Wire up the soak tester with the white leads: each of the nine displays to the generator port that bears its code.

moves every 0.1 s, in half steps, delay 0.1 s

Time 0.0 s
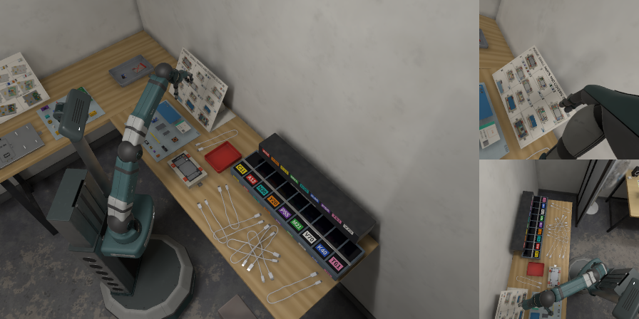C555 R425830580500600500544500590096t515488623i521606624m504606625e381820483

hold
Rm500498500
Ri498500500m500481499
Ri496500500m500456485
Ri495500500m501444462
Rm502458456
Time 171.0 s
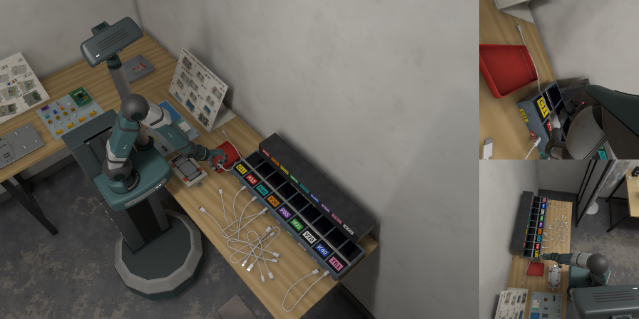C555 R469886505531591472567500574005t518533607i518559608m507545564e400756485

R497498503 B461500500
B450500500
B442500501
B437500501
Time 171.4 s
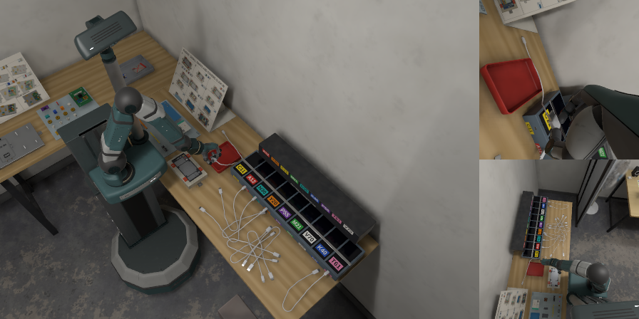C555 R461886516531591472567500574005t518533607i518559608m507545564e392756495

B436500501
B438500500
B445500500
B455500500
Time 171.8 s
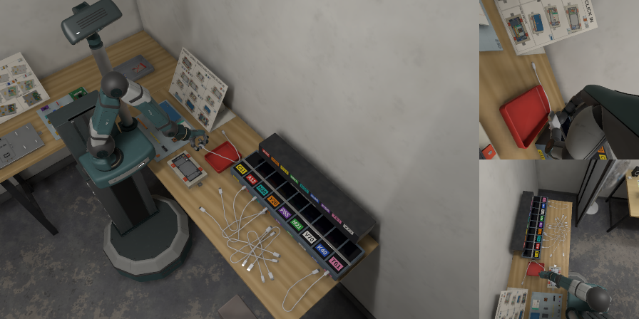C555 R444885536531591471567500574005t518533607i518559608m507545564e376756515

B467500500
B481500500
hold
hold
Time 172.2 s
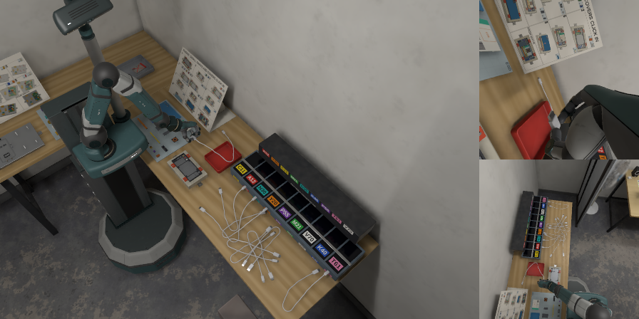C555 R435885548531591471567500574005t518533607i518559608m507545564e367756526

hold
hold
hold
hold
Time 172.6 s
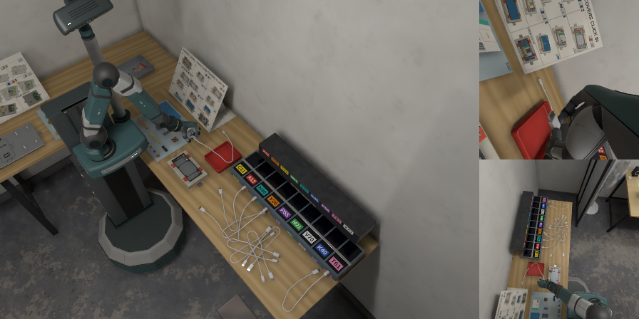C555 R435886547531591472567500574005t518533607i518559608m507545564e367756526

hold
hold
hold
R501488502504504502500
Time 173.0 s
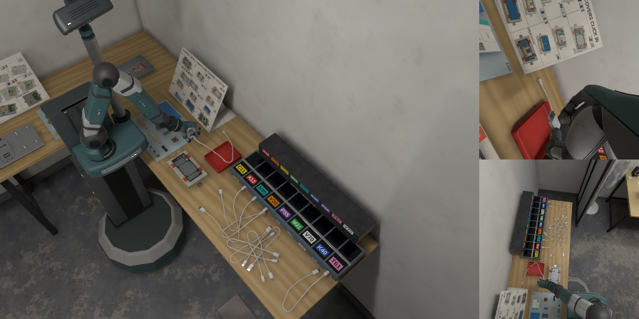C555 R435886547531591472567500574005t518533607i518559608m507545564e367756526

R504474505507508505500
R509452511512516508500
R513434513517522512500
R515422516521528514500
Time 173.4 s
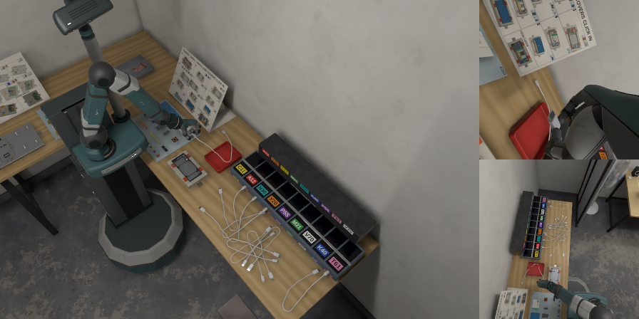C555 R436881549527593474571499570005t518533607i518559608m507545564e362754525

R515420519523530515500
R516418520523530515500
R515416519521530514500
R515416519521530514500
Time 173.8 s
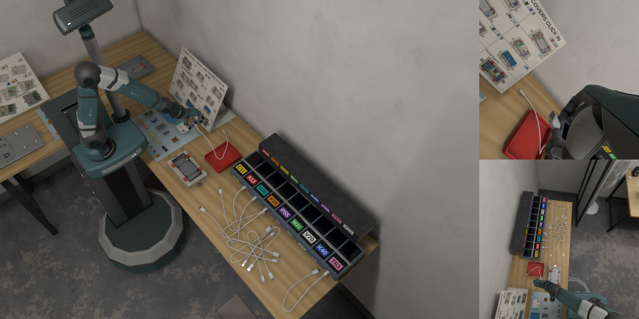C555 R439864553513598485584497554005t518533607i518559608m507545564e351750521

R514418517521530514500
R514418514520530512500
R512420511522530508500
R509422508522532505500
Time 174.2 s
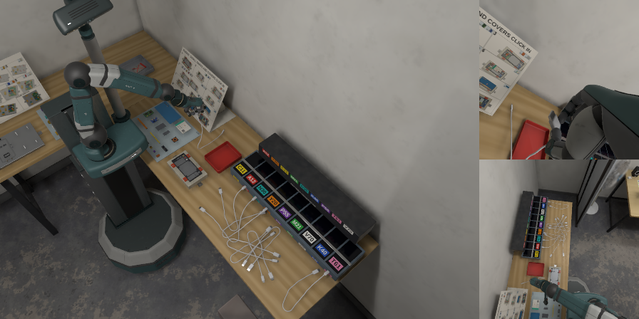C555 R441847557502600499594499534005t518533607i518559608m507545564e344749519

R508422504524532504500
R508422501524530504500
R508422501524530501500
R507422502525530503500
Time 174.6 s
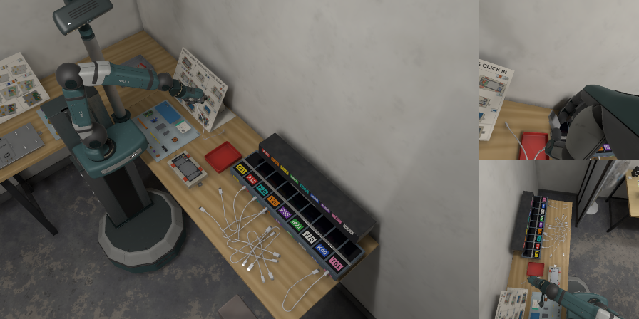C555 R443831559500599516599498512005t518533607i518559608m507545564e337748516

R506422501525530503500
R507420499526530500500
R506418495526528500500
R505418491524528498500
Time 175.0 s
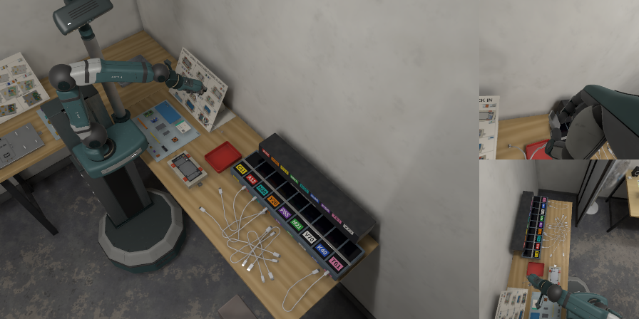C555 R445815560504594533600499490005t518532607i518559608m507545564e331748514

R504420486523524497500
R503438487517518496500
R501458492510512497500
R500480497
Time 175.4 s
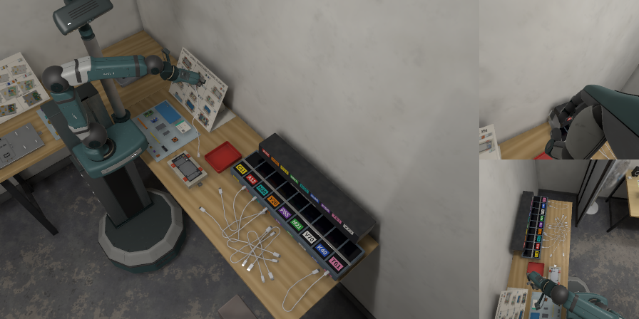C555 R446799558513588546596500473005t518532607i518559608m507545564e326748513

hold
R500500500500500500500
hold
hold
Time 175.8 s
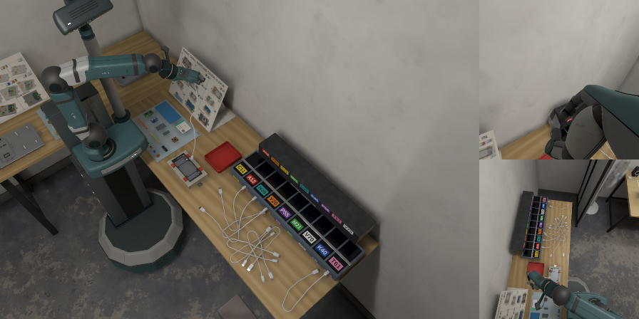C555 R446796558515587548596500471005t518532607i518559608m507545564e325748513

hold
hold
hold
hold
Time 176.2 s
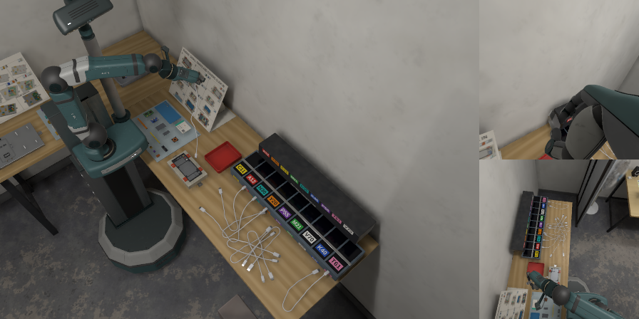C555 R446796558515587548596500471005t518532607i518559608m507545564e325748513

hold
hold
hold
hold
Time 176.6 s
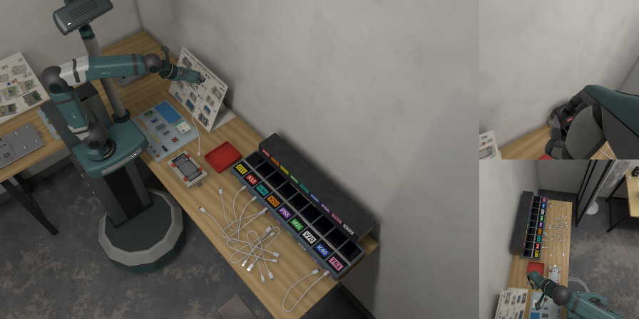C555 R446796558515587548596500471005t518532607i518559608m507545564e325748513

hold
hold
hold
hold
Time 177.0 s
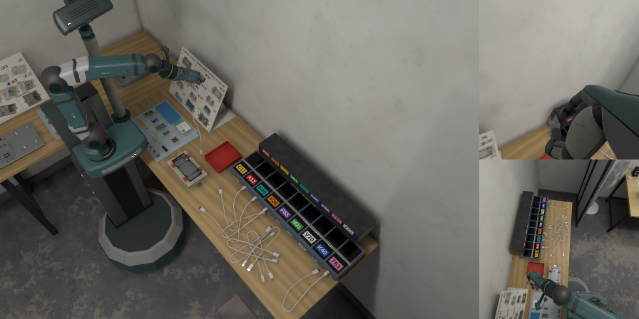C555 R446796558515587548596500471005t518532607i518559608m507545564e325748513

hold
hold
hold
hold
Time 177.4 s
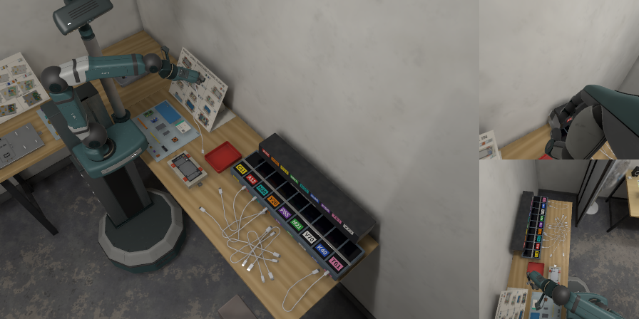C555 R446796558515587548596500471005t518532607i518559608m507545564e325748513

hold
hold
hold
hold
